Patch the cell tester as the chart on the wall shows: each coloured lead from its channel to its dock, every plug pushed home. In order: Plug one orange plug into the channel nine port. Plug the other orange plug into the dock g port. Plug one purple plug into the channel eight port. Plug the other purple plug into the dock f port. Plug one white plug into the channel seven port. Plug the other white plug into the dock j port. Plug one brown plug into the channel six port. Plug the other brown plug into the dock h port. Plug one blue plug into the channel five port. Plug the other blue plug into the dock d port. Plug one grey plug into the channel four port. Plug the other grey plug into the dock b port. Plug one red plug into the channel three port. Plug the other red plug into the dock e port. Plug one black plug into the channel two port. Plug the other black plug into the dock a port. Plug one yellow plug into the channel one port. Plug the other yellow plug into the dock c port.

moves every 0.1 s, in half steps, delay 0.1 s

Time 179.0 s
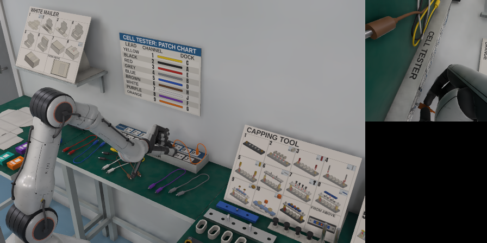C529 R490724600584540536460501592000t525553655i526579657m509564588r485561579l469560572e407618490

R499506499
R497508497
Ri501492496
Rt501508496i502491495m500500501
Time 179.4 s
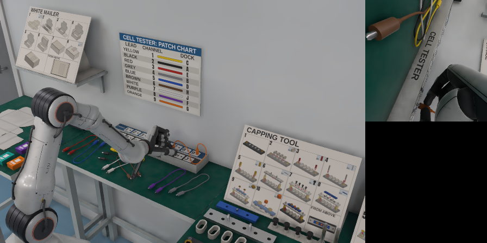C529 R489725600584540537460500592000t524553655i526579657m509564588r485561579l469560572e408618491

Rt502510495i502490494
Rt502511495i502489494
Rt503513494i503487493
Rt503514493i503486492
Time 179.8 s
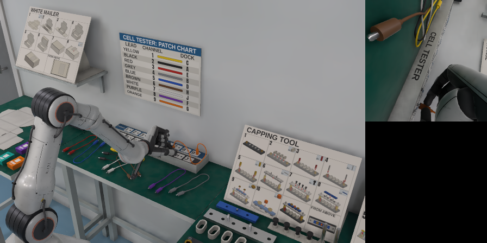C529 R489726600584540537460501592000t524553654i526579657m509564589r485561579l469560572e408618491

R497502497503500503500t503515493i503485491
R493502493506502503500t502516492i502485491
R493504493506502503500
R494506495t503516492
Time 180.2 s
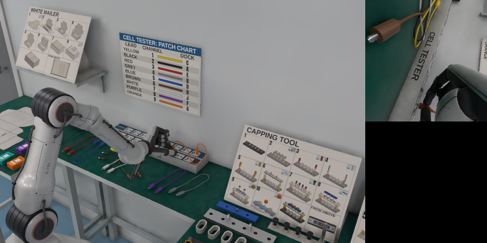C529 R489726599584541537460498592000t524553654i527579657m509564589r485561579l469560572e408618491

R496510496
R494516497
R494518497
R496522496
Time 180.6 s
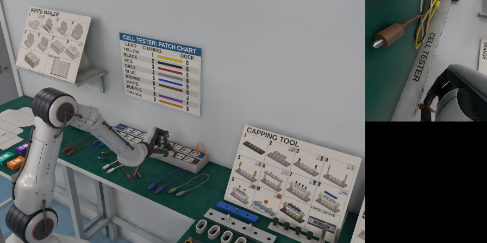C529 R489726599584540537461497592000t523553654i526579657m509564589r485561579l469560572e409618491

R497522497
R498518496
R497518497
hold
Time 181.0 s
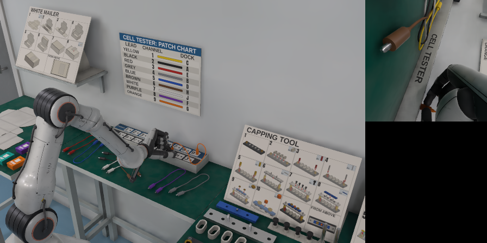C529 R488728598584540538460497592000t522553654i526579657m509564589r485561579l469560572e409619492

hold
R499516499t504515493
R499512499t502507497i501493496
R499508499t501500500i500500501
R500504500t500499500i500501500
R503498500t501498500i500502500
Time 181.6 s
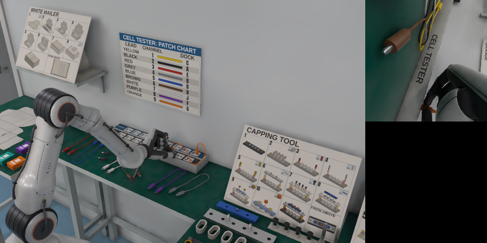C529 R488729598583541537461497592000t521552654i526579657m509564589r485561579l469560572e409619492

R503492500t500498500i499503500
R500486497503500500500t500496500i499504500
R493472493510496501500t501494500i499506499m500498506r500499502l500499502
R485458486517490505500t502496500m500497510r500497509l501497508
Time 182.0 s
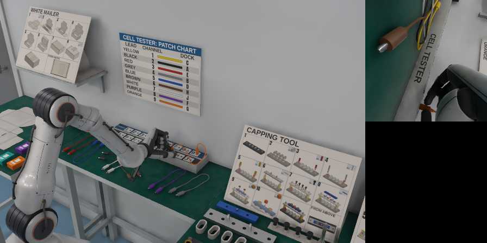C529 R488727598583540538460495592004t522549654i525583657m509564590r485561579l469559572e409619491

R478456480522484512500t502499501i500502500m499498511r500498506l501498505
R472468474525478520500m499500508r500499503l501498507
R471478473522472526500t501501500m500500503r501498505l501499506
R472484471518470530500m500501503r501497505
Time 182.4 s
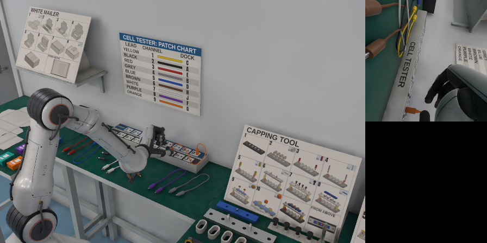C529 R482719595572542556450476583007t524546655i525587657m509561602r486558587l469556580e407616485

R475488471514468532500m500501503r500499504
R478492471510464534500r499500502
R480494471501460534500r500501502
R482496470494458533500r500501502
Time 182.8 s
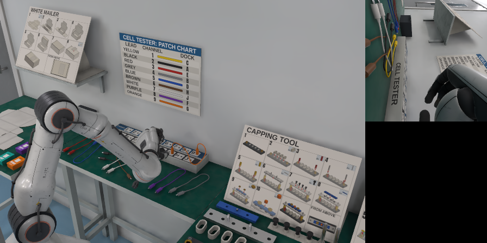C529 R475717589544550574439455566007t524547654i525587657m509562605r486556592l470556584e413617482

R485496469488454530500
R488498472481452526500l500500501
R491498475477454519500
R492498479472456512500
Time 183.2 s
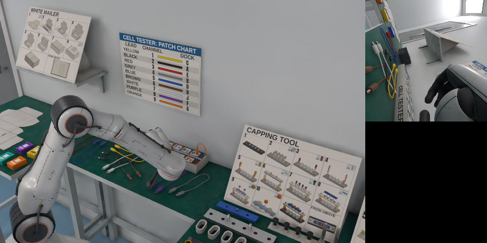C529 R469717583506564577430448549007t524547654i525587657m509562605r486557594l469556585e422621482

R494498480466458507500
R494498480465460503500
R494498480462462497500
R496500480457464493500
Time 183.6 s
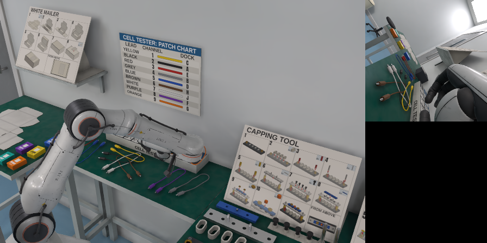C529 R467717577482580557418456537007t524547654i525587657m509562605r486557594l469556585e430626487

R498500482451466488500
R498502482448470485500
R498504482448472482500
R502508480447476481500
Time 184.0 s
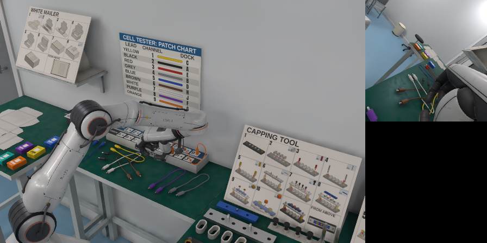C529 R467719571481596520407476527007t524547654i525587657m509562605r486557594l469556585e432631494

R505512477448482479500
R506516476453486481500
R505520472466492490500
R505522472479498497500
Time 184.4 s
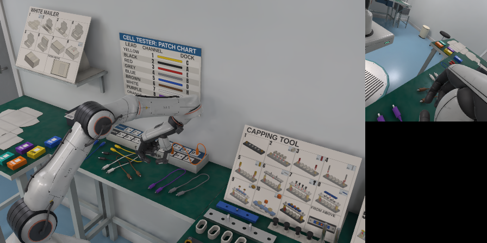C529 R469722564494598483402498519007t524547654i525587657m509562605r486557594l469556585e432636504

R502514480
hold
R499498499500500500500
hold
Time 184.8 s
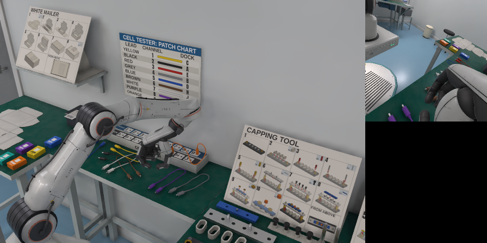C529 R470725560495597476402500519007t524547654i525587657m509562605r486557594l469556585e433638505

hold
R494518480t500497500i499502499
R490536464i499503499
R492542465
